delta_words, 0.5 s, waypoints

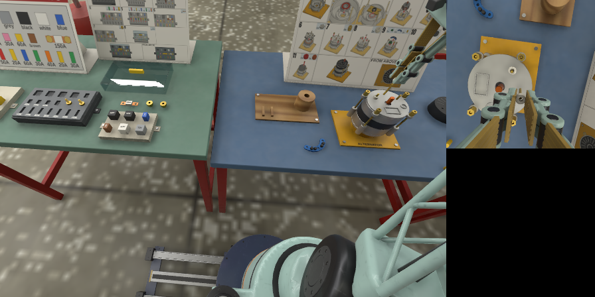R 564 414 534, 0 100 0, 8 0 100, 14. Base. Camera 1443, 0 85 53, 100 0 0

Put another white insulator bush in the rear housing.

R down 13 tipaway 0 close 7
